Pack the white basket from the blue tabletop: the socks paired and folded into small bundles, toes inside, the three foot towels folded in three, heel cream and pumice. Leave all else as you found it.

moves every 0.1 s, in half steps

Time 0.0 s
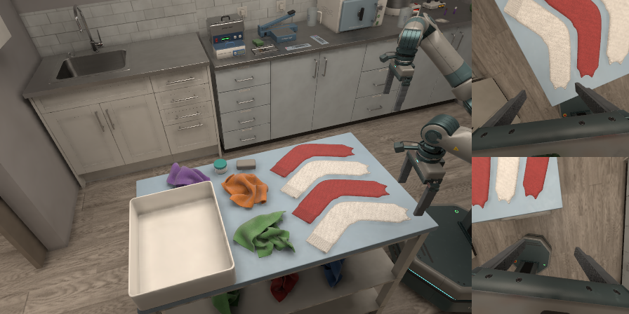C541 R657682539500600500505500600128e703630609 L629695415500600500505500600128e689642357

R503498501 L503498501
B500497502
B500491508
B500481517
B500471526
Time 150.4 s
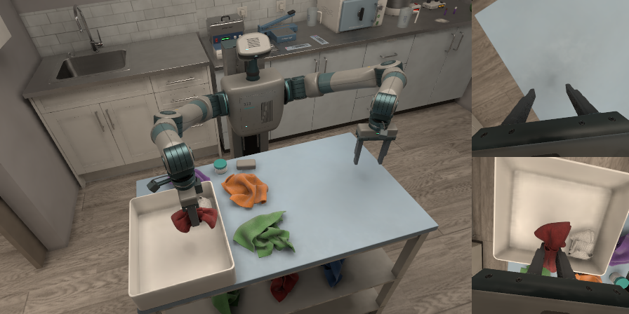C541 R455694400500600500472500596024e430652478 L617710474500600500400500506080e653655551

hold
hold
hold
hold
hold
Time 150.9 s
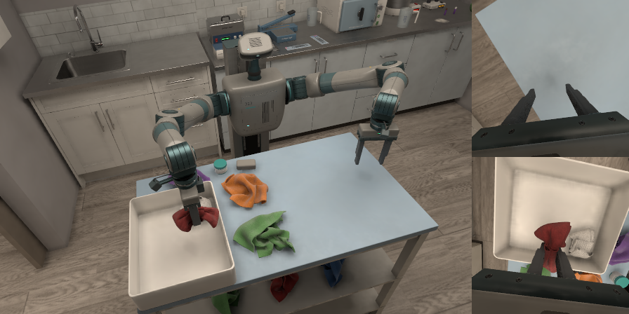C541 R456694400500600500472500596024e430652478 L618710474500600500400500506080e653655551

hold
hold
hold
hold
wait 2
R490502501497500509500
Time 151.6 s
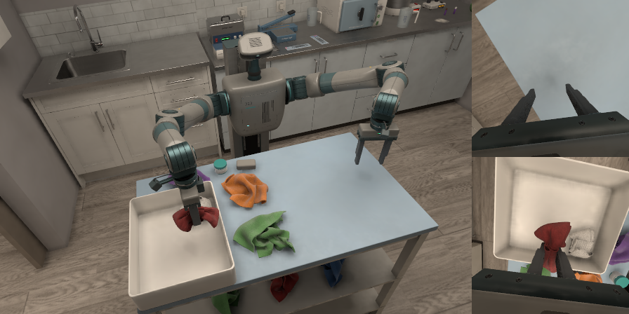C541 R456694400499600500472500596024e430652478 L618710474500600500400500506080e653655551

R479504501494502521500
R473510501491502528500
R473514501489502531500
R475518500490502533500
R477522499492502532500
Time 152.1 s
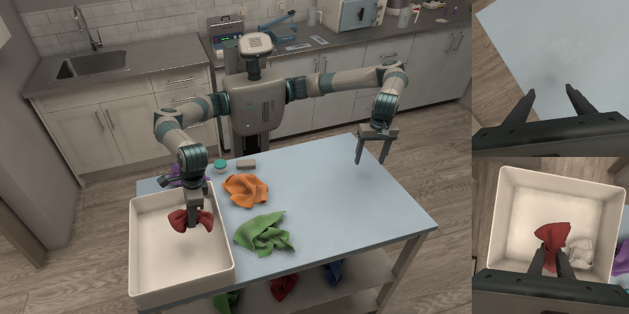C541 R451697400479598494473500596024e428651479 L618710474500600500400500506080e653655551

R480524498492502532500
R485528499491500530500
R487530500491500530500
R487536500491500530500
R490542501492500532500
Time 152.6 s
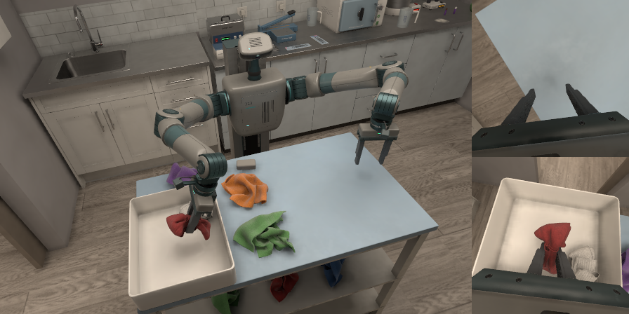C541 R448704399458590489474500596024e429652478 L618710474500600500400500506080e653655551

R492550501492500532500
R494556500491500530500
R494556502491500528500
R496542501492500522500
hold
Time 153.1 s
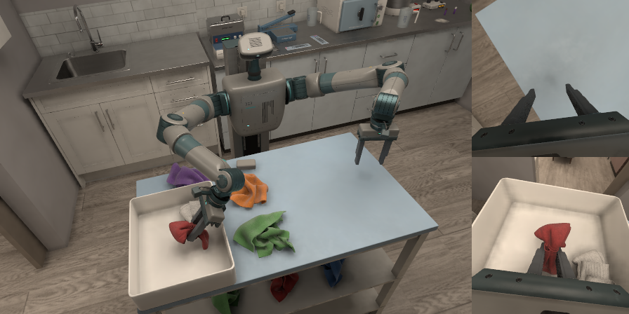C541 R447714399441579484474500597024e431656476 L618710474500600500400500506080e653655551

hold
hold
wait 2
R503506503
R506514504502500499500
R511522507
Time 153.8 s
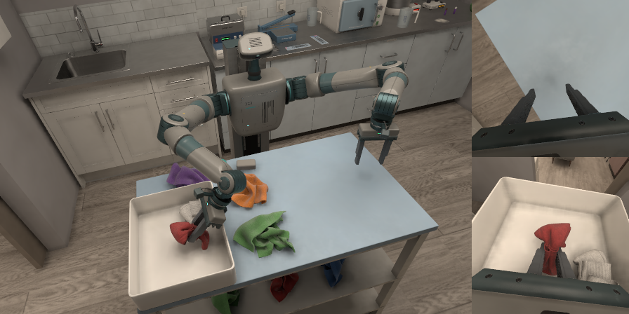C541 R447716399440579484474500597024e432657475 L618710474500600500400500506080e653655551

R515522506501500497500
R520520508501500496500
R524518509501500491500
R529518511504500486500
R531518511504500482500
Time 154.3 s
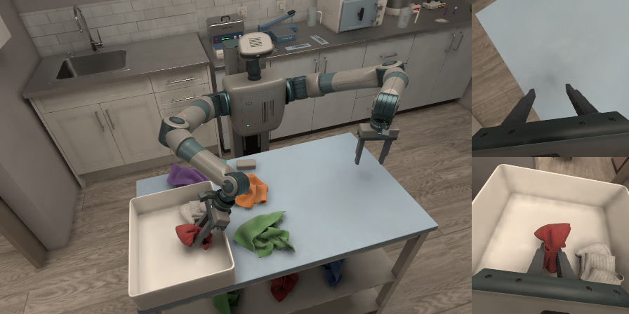C541 R451720400444581485474500596024e433659475 L618710474500600500400500506080e653655551

R531516511506500479500
R528514509507500477500
R524512509508500474500
R520510508508500472500
R515508508508500472500
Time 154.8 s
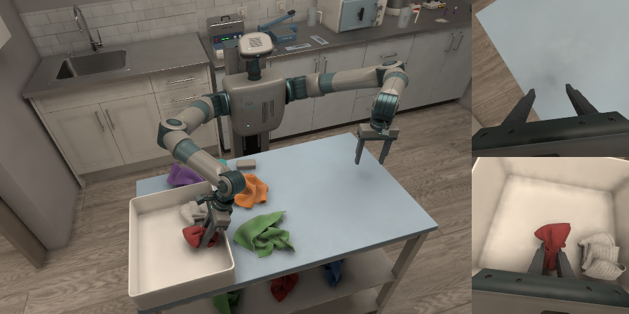C541 R457724402458590489474499597024e430661475 L618710474500600500400500506080e653655551

R511508507507500470500
R510506505509500470500
R510506505508500468500
R508506504509500470500
R506506504507500470500
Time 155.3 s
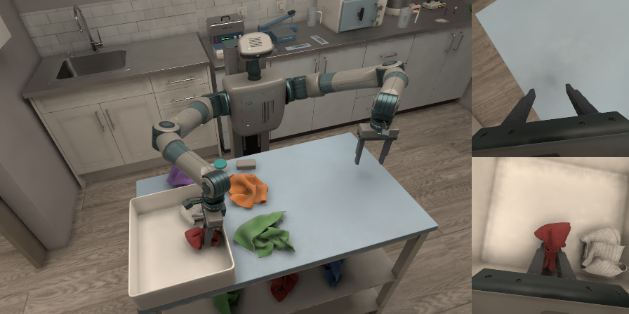C541 R459726402478597495474500597024e424664475 L618710474500600500400500506080e653655551

R503504503508500472500
R503504503508500472500
R503504503506500475500
R503502501505500477500
R503500503503500484500
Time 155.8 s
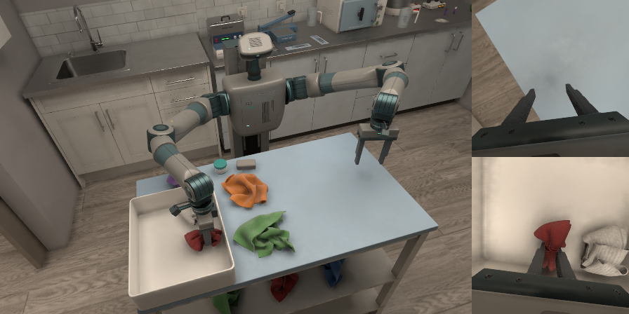C541 R460727403497600499474500597024e418668476 L618710474500600500400500506080e653655551

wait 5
R499500503
hold
hold
R503500503
R508502506e513498494
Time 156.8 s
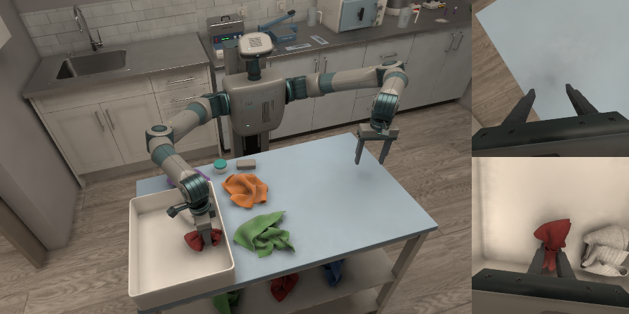C541 R460727403501600500474500597024e417668476 L618710474500600500400500506080e653655551

R510502505e515498493
R510500505e513494496
R508500504e513498494
R505500503500500500510e509502497
hold
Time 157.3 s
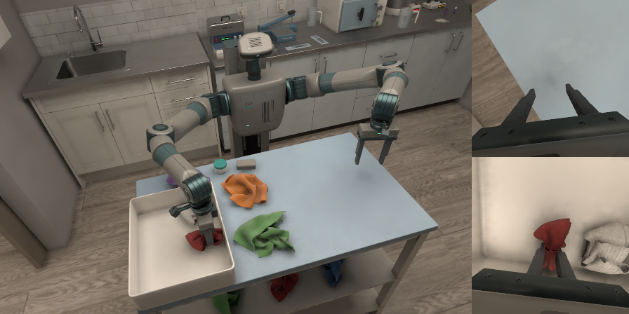C541 R462727403500600500474500597033e418667476 L618710474500600500400500506080e653655551

hold
R499498503500500500497
hold
hold
R501498502500500500519
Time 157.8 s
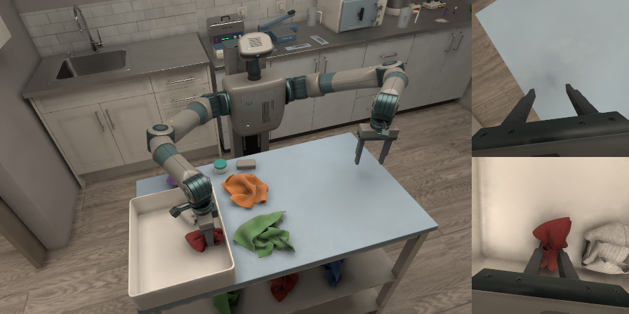C541 R462727403500600500474500597032e418667476 L618710474500600500400500506080e653655551

hold
hold
hold
R499498503
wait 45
R501498502498500501516
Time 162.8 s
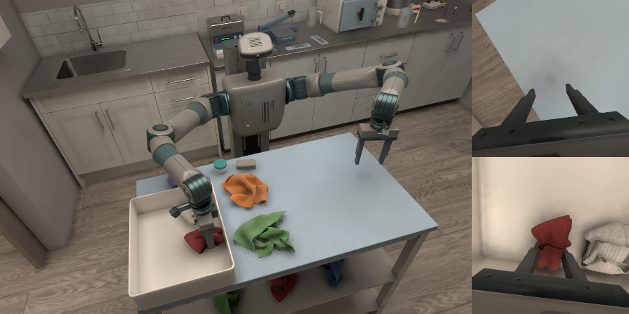C541 R462727403500600501474500597051e418667476 L618710474500600500400500506080e653655551

hold
hold
hold
R499498503500500500517
hold
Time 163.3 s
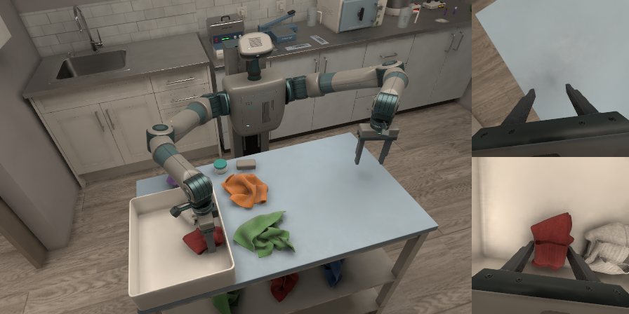C541 R462727403500600500474500597084e418667476 L618710474500600500400500506080e653655551

R499498503500500500517
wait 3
R501496502
R501486502
R501470502
R501448502
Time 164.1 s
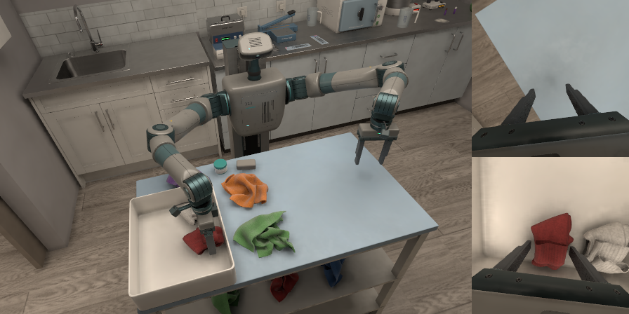C541 R462726403500600500474500597101e418667476 L618710474500600500400500506080e653655551

R499430503
R499418504
R499412503
R494412500
R487414498
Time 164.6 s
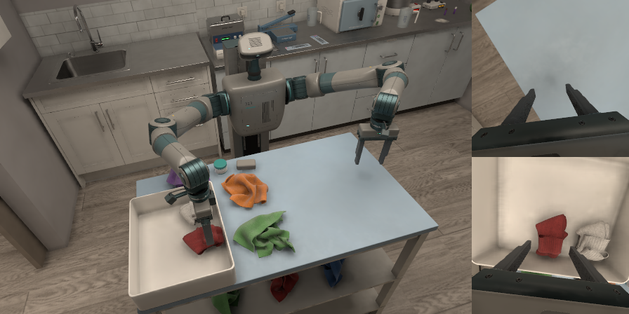C541 R462710403500600500474500597101e422660477 L618710474500600500400500506080e653655551

R478414497
R471418495
R475440496
hold
hold
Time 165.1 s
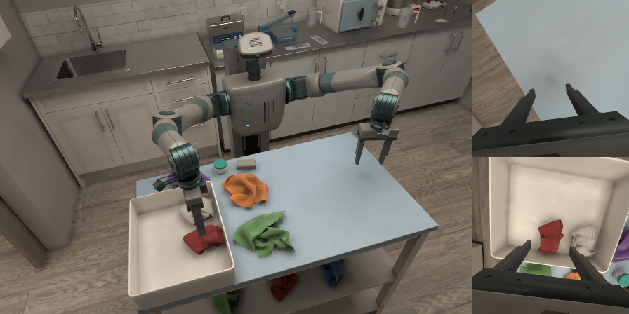C541 R458696402500600500474500597101e427654478 L618710474500600500400500506080e653655551

hold
hold
R509496539500486500497
R519494576500472500500
R523494606500462500497
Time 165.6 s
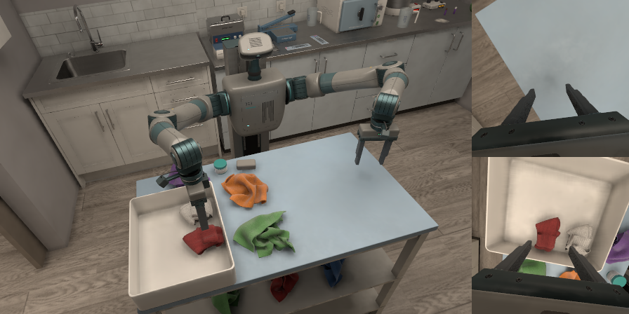C541 R459696408500600500466500594095e423653480 L618710474500600500400500506080e653655551

R523494614500458500500e420494533
R525496612502458499497e433494533
R523496608502460499500
R522498604502462499497
R520498603502462499500
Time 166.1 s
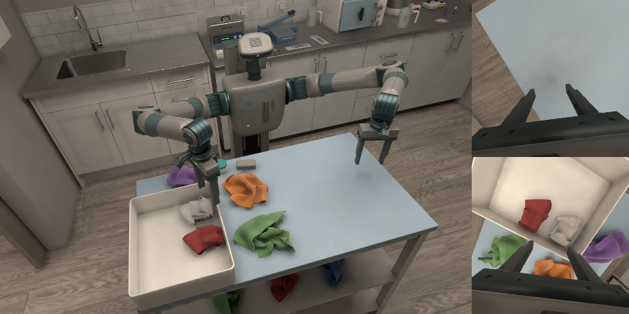C541 R464696430499600499441500580089e407652487 L618710474500600500400500506080e653655551

R518498599502462499497
R516498598504464499500
R515502596504464499497
R513508597502464499500
R511516595502464499497e466508518
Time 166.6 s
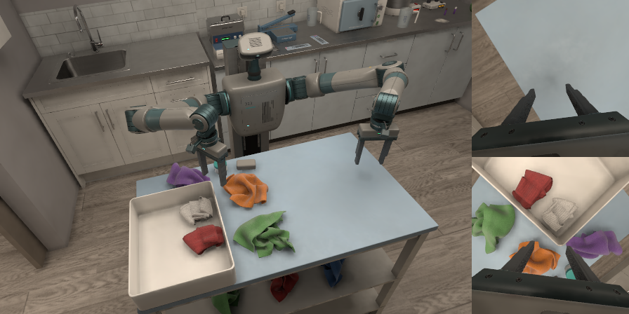C541 R468696449499600499422500563080e399653491 L618710474500600500400500506080e653655551

R509524596502466499500e468510517
R508532592502466499497e471514514
R505538585502468499500e474518511
R505542572502472499497
R504544558502476499500
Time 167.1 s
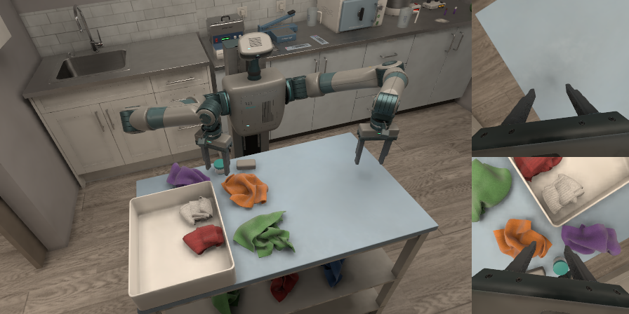C541 R469704466500600499410500543074e392656495 L618710474500600500400500506080e653655550

R506546542502480499497
R505548528502482499500
R504552518502486499497
R503554514500488500500
R501540508500492500497
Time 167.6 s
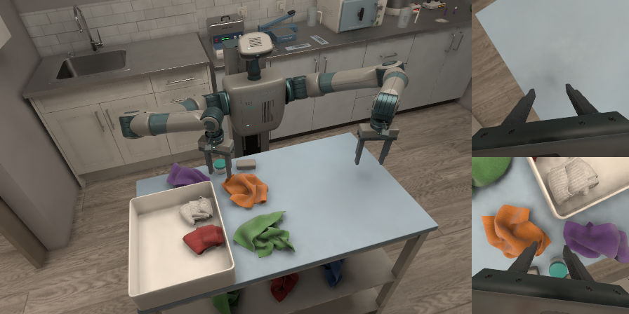C541 R470714471500600500406500533065e390661494 L618710474500600500400500506080e653655550

hold
R499506503500500500497
R501500502
R501498502500500500497
hold
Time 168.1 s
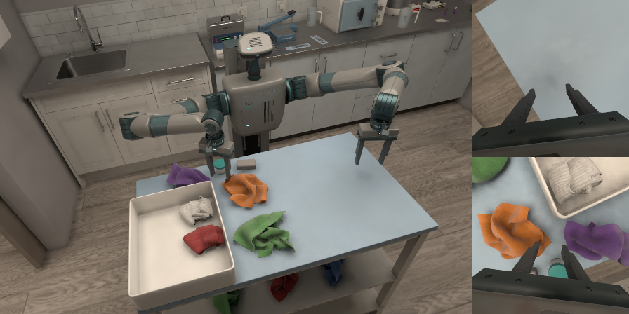C541 R470716471500600500405500532059e389663494 L618710474500600500400500506080e653655550

R501498502500500500497
hold
R499498503500500500497
hold
R499498503500500500497
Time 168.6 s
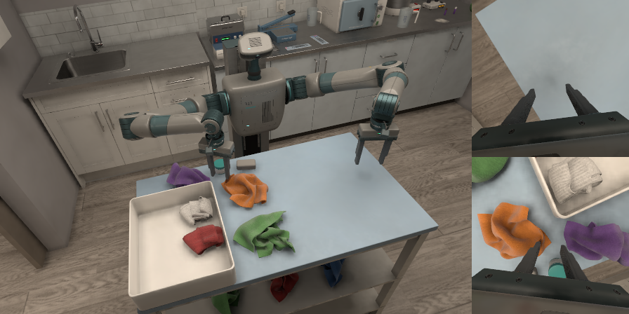C541 R470716471500600500405499532050e389663494 L618710474500600500400500506080e653655550

hold
R501498502500500500497
hold
R501498502500500500497
hold
